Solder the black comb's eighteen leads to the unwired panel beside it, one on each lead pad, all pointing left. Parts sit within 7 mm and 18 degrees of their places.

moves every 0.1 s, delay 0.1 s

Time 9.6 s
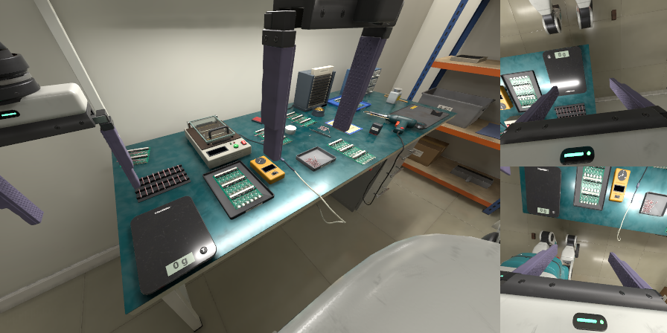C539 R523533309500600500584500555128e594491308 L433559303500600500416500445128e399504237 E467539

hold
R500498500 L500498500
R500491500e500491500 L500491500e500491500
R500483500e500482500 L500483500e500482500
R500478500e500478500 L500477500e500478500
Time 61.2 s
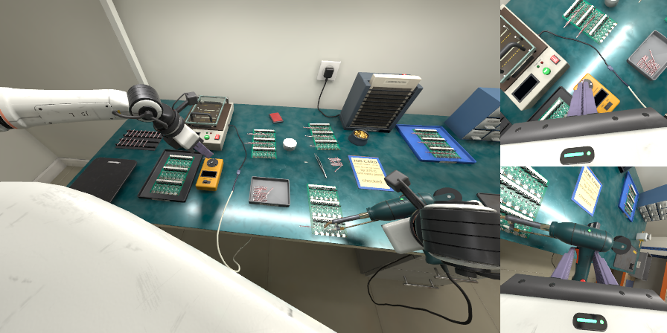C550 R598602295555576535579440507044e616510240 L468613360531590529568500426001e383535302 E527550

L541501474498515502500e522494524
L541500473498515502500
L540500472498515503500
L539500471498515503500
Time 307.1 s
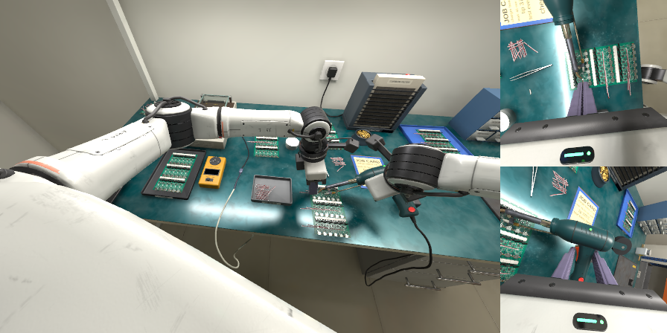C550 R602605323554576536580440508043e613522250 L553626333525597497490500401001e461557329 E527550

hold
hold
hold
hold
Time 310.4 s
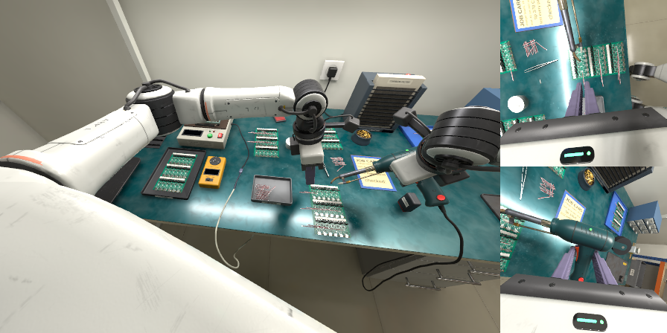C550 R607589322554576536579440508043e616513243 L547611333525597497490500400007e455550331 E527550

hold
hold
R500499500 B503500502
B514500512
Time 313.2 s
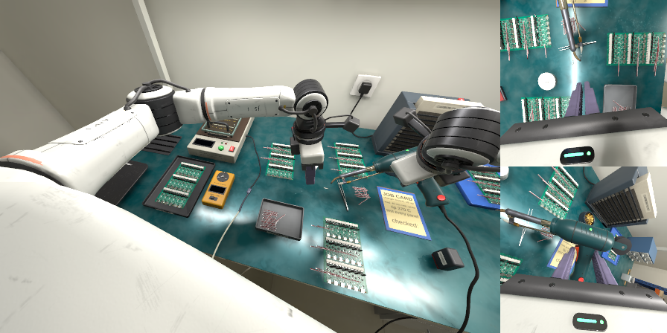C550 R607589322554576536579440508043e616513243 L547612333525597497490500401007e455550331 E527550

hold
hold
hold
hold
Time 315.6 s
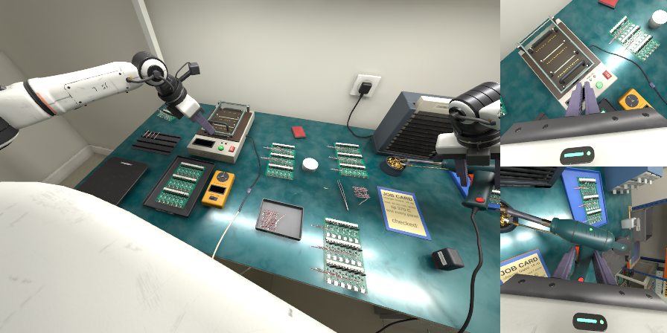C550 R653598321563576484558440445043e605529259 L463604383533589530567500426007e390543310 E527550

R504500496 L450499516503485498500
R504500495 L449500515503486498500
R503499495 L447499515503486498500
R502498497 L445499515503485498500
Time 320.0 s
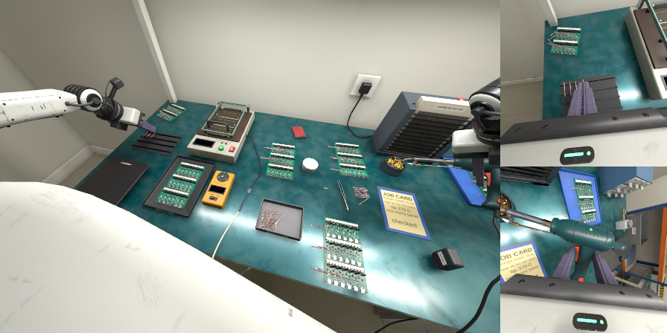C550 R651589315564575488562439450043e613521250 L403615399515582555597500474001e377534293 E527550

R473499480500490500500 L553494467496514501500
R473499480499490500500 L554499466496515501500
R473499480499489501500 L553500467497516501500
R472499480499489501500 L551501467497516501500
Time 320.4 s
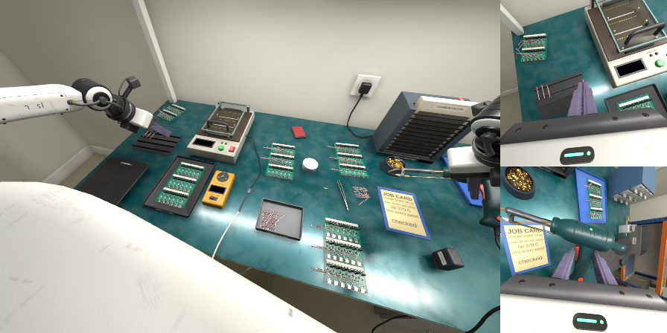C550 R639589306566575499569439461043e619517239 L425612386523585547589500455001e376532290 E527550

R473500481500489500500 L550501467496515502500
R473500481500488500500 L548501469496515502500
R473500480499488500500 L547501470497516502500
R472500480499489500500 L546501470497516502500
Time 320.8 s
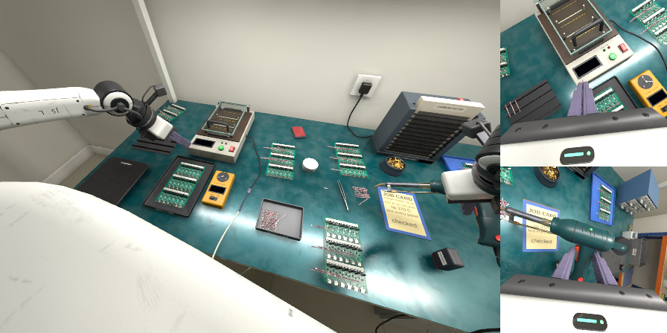C550 R627589297564576511575440474043e623515230 L447612371530588537577500436001e377534293 E527550

R472501481500489500500 L546501470497515502500
R473504481500490500500 L545500471498515502500
R475509482499491500500 L544500471498515502500
R480518486499491500500 L544501471497515503500e520515524
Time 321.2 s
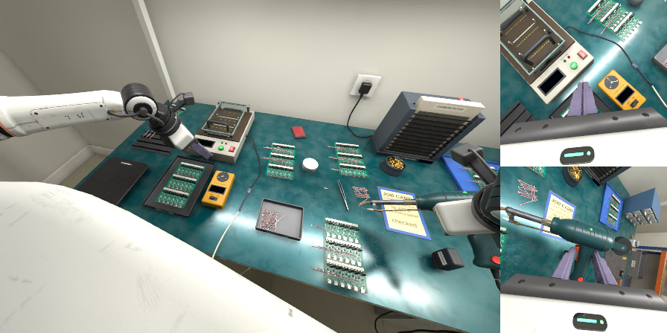C550 R615590289562575522578439487043e625515225 L467612358535590526559500419001e382540300 E527550

R487525491500492500500 L544501471498515503500
R493525495 L544500471498515503500
R497519499 L544501470498515503500
R499510501 L544500471499515503500
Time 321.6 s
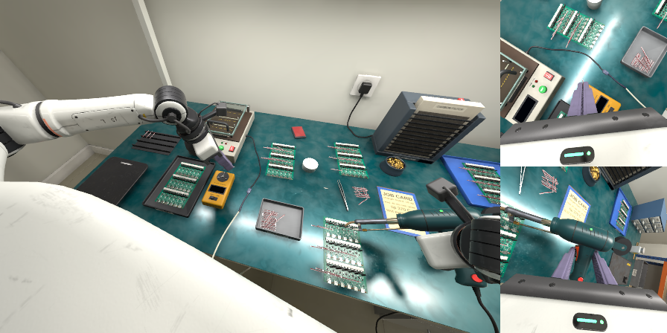C550 R608600284559575528579439496043e625519227 L487613346535593515539500408001e392548311 E527550

L545500470499515503500
R500499500500499500500 L546500469499515503500
L546501470499515503500
L547500469499515503500
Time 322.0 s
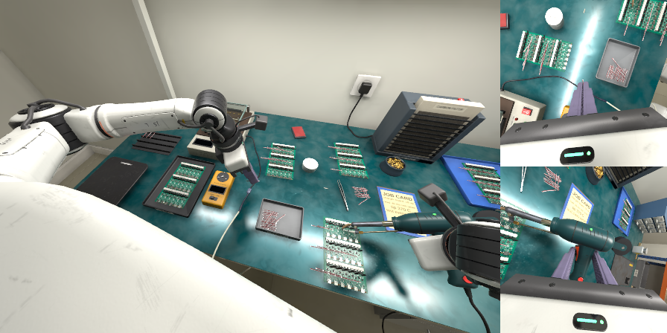C550 R608602284559576528579439496043e625520228 L507613332532594506517500401001e411555322 E527550

L548500468500515503500e557505516
L550501466500515503500
L552501466500515503500
L553504466500515502500
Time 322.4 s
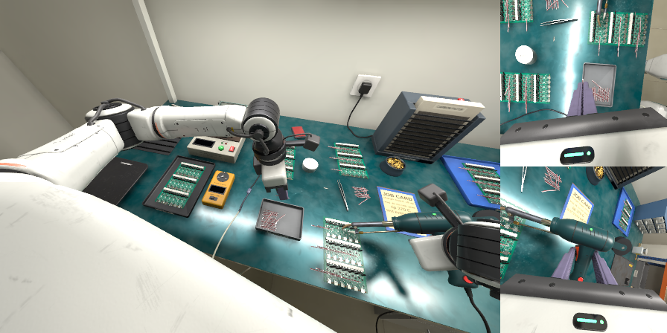C550 R608602284559576528579439497043e625520227 L529613318528596498494500400001e436559329 E527550

L553507468501513502500
L546514474501507501500
L538519482
L526520490500500499500
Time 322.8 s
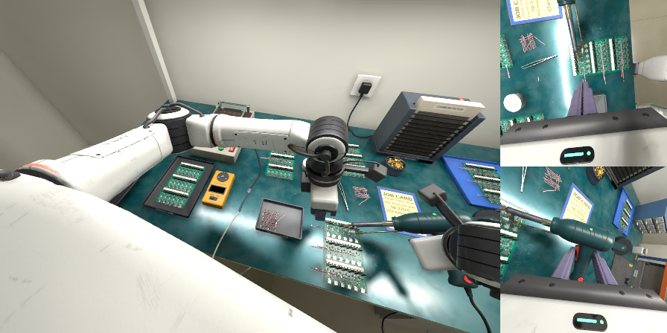C550 R608602284559576528579439497043e625520228 L551617305523597494476500403001e463560327 E527550

L515516496
L506509499
L502503500
hold
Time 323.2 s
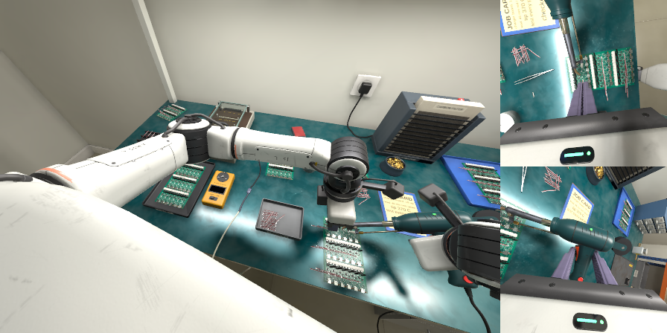C550 R608602284559576528579439497043e625520227 L559623302523597494475500403001e471563324 E527550

hold
hold
hold
hold
R499501499 L501503500
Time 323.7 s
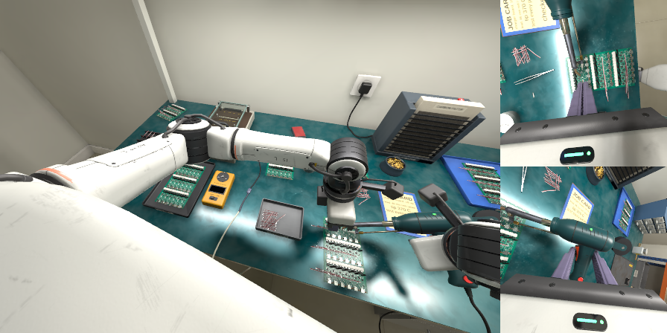C550 R608602284559576528579439497043e625520227 L559623302523597494476500403001e471563324 E527550

R498504499 L502506500
R498506500 L502508499
R498506500 L501507499
R498505500
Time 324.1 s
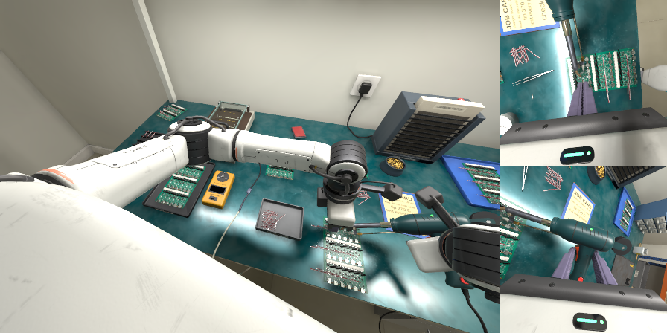C550 R608604284559576528579439497043e625521228 L560626302523597494476500403001e471564323 E527550

R499504500
hold
hold
hold
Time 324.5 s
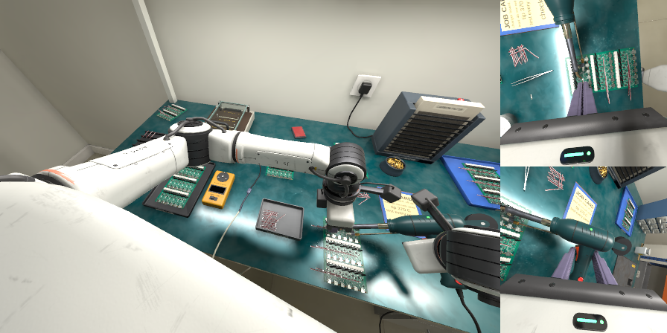C550 R607606284559576528580440496043e625522229 L560626302524597494476500403001e471564323 E527550

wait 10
R501499500
R504495499
R507491497500500500500
R510491496
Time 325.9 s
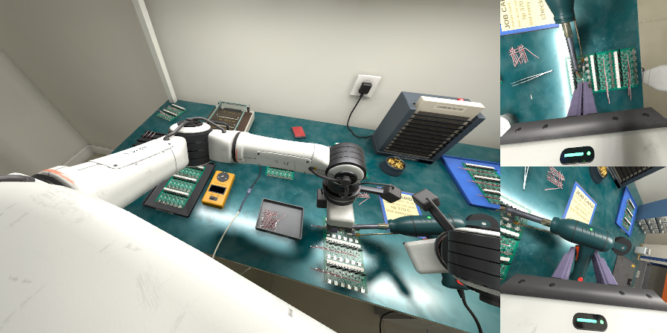C550 R608605284559576528579439497043e625522228 L560626302524597494476500403001e471564323 E527550

R512494496
R508497498
hold
R500499500
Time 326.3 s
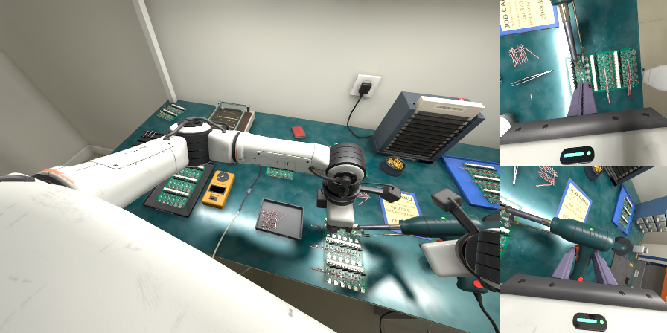C550 R612603282558576528580440496043e627521222 L560626302524597494476500403001e471564323 E527550

hold
hold
hold
hold
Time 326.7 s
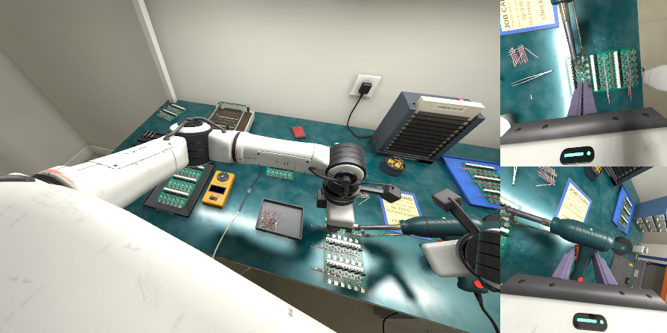C550 R612603282559576528580440496043e627521222 L560626302524597494476500403001e471564323 E527550

hold
hold
hold
R500499500500500500509
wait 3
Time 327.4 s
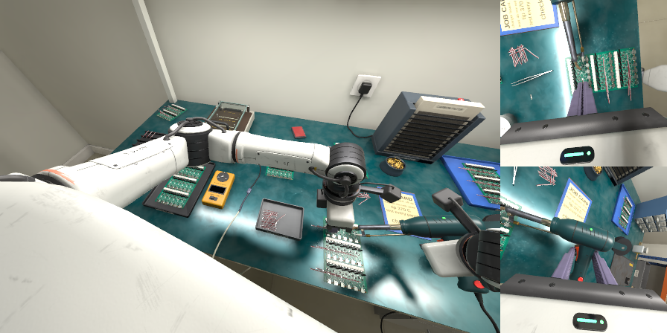C550 R612603282559576528580440496043e627521222 L560626302524597494476500403001e471564323 E527550

hold
R500499500500500500509
hold
hold
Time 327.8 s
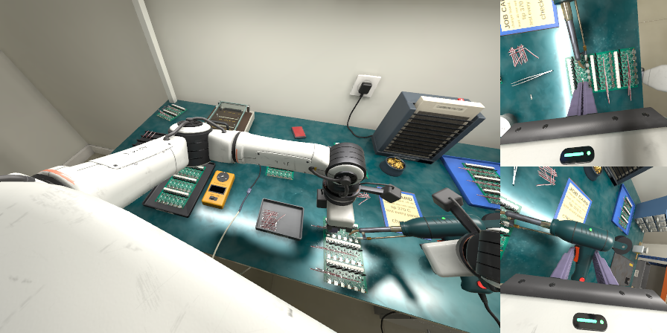C550 R612603282559576528580440497045e627521222 L560626302524597494476500403001e471564323 E527550

hold
hold
hold
R500500500500500499504
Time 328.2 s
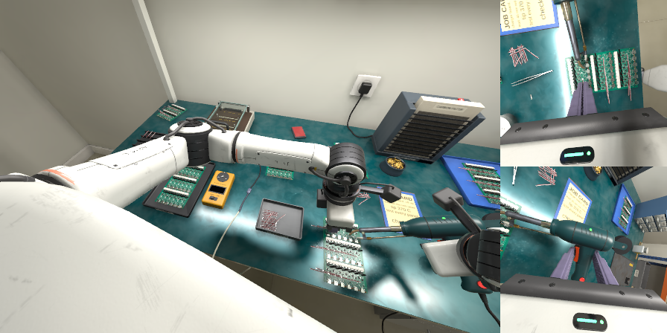C550 R612603282558576528580440496045e627521222 L560626302524597494476500403001e471564323 E527550

hold
hold
hold
R499499500501500500504
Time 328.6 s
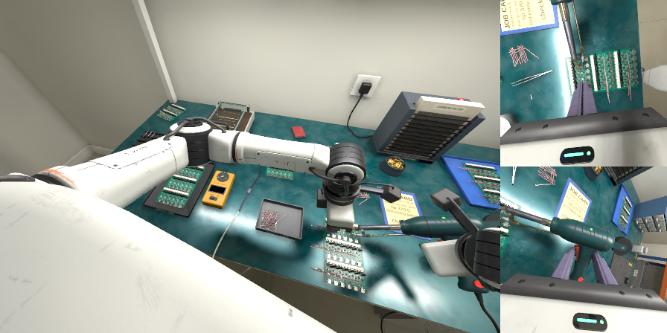C550 R612603282559576528579439497043e627521222 L560626302524597494476500403001e471564323 E527550

hold
hold
hold
hold
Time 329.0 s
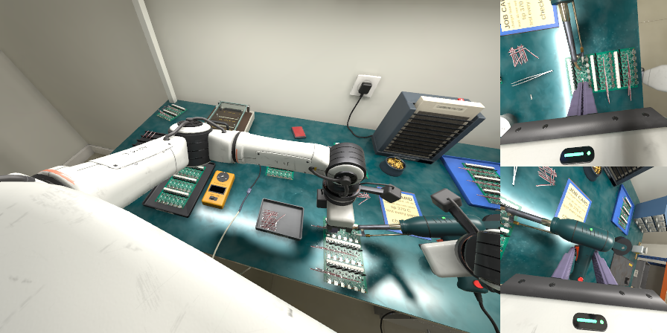C550 R612603282559576528579439496043e627521222 L560626302524597494476500403001e471564323 E527550

hold
hold
hold
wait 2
R502491499
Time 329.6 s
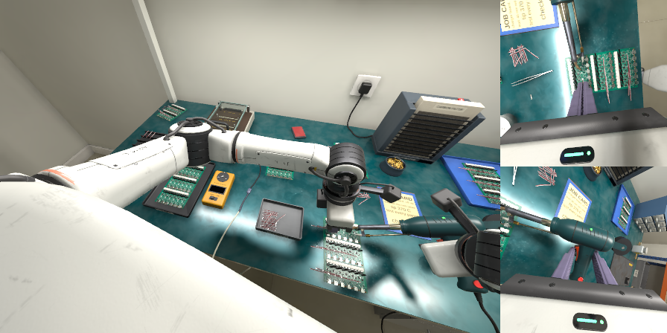C550 R612603282559576528579439496043e627521222 L560626302524597494476500403001e471564323 E527550

R506483498500501501500e501489487
R516484493501507504500
R526490488503514506500
R530496487504516506500
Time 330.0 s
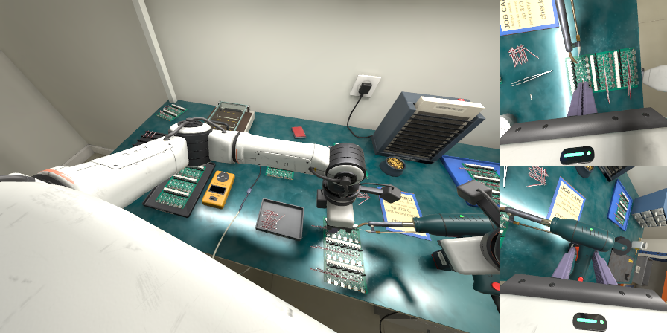C550 R617597280558578524582443490043e628518216 L560626302524597494476500403001e471565323 E527550

R528498488504516507500
R526499488504517507500
R525500488504517507500
R524500489503516507500
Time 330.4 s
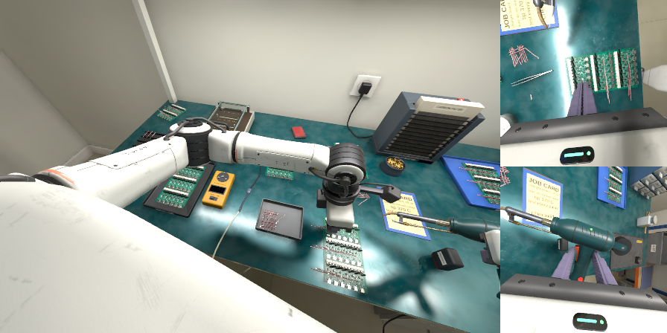C550 R630597275553583515582454465043e630521203 L560626302524597494476500403001e471565323 E527550

R523500490503516507500
R522500490504517507500
R522500490504517506500
R522500490504516506500
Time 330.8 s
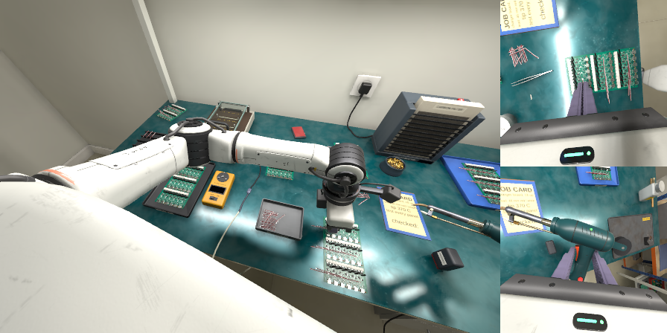C550 R640598270546589506575465443043e630524196 L560626302524597494476500403001e471565323 E527550

R522500490504516507500
R522500490504516507500
R521500490503516507500
R521501490503516507500
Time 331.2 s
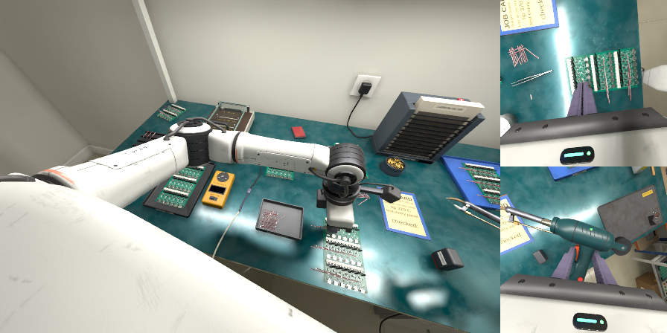C550 R650598265536593501561477424043e630526191 L560626302524597494476500403001e471565323 E527550

R522503491504517507500
R521507491504517507500
R519511492504516507500
R516517493504516507500e500499502
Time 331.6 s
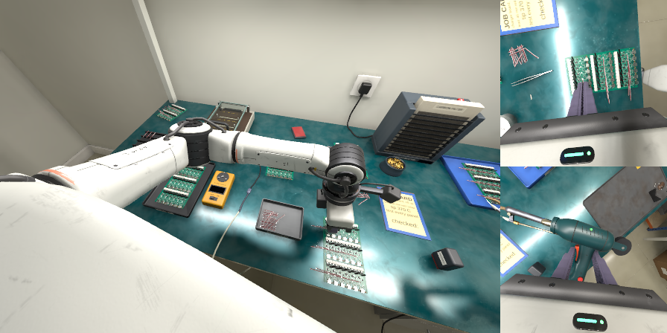C550 R659601261525597498542488410043e630527189 L560626302524597494476500403001e471565323 E527550

R512523495503516507500e501500506
R507526498503516507500
R503531498504516506500
R501534500503511504500
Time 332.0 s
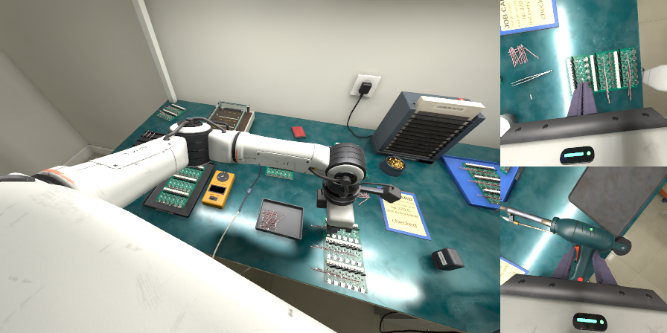C550 R664612259513599498519496402043e630528191 L560626302524597494476500403001e471564323 E527550

R499535500502506503500
R499528501501503501500
R500518500
R500508500
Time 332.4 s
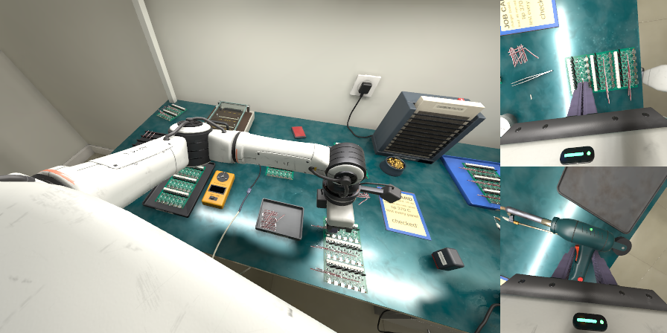C550 R663626260509600500510499401043e631532194 L560626302523597494476500403001e471564323 E527550

hold
hold
hold
hold
